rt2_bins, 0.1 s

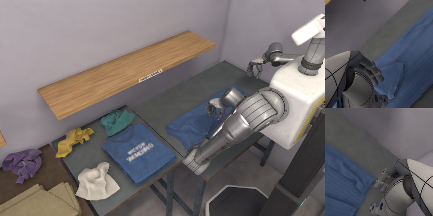R 477 -457 175, -14 0 -99, 99 0 -14, 30, tips 15 28 134, 25 74 135, 7 74 135, -11 74 131. L 378 23 173, -7 1 -100, -98 20 7, 30, tips 15 -28 134, 25 -73 135, 6 -74 135, -11 -74 131. Base. Camera -201 887 1139, 57 -47 -67, -63 -77 0

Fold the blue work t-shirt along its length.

0 128 128 128 128 128 128 178 128 128 128 128 129 128 128 129 128 128 129 128 130 126 127 128 128 126 177 128 128 128 128 127 128 128 127 128 128 127 128 128 128 128
